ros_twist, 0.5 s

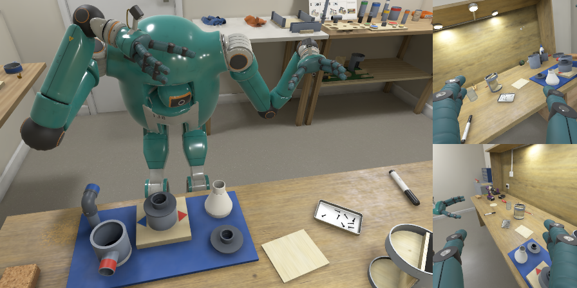R 393 36 366, 43 85 -31, 90 -44 3, 126, tips 0 -75 146, 12 74 147, -12 74 147. L 292 443 260, 96 -25 -7, -26 -89 -37, 126, tips 0 75 145, 12 -74 147, -12 -74 147. Base. Camera 1040 41 612, -79 11 -60, 13 99 1

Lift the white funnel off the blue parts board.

right_twist: {linear: {x: 0.064, y: 0.036, z: -0.080}, angular: {x: -0.18, y: 0.12, z: -0.19}}
right_gripper: {position: 0.105}
right_thumb: {thumb_x: 0.000, thumb_y: 0.028, thumb_z: 0.000}
right_index: {index_x: 0.000, index_y: -0.030, index_z: 0.000}
right_middle: {middle_x: 0.000, middle_y: -0.030, middle_z: 0.000}
left_twist: {linear: {x: 0.000, y: 0.000, z: 0.000}, angular: {x: 0.00, y: 0.00, z: 0.00}}
left_gripper: {position: 0.126}
left_thumb: {thumb_x: 0.000, thumb_y: 0.000, thumb_z: 0.000}
left_index: {index_x: 0.000, index_y: 0.000, index_z: 0.000}
left_middle: {middle_x: 0.000, middle_y: 0.000, middle_z: 0.000}
cmd_vel: {linear: {x: 0.000, y: -0.001}, angular: {z: 0.000}}
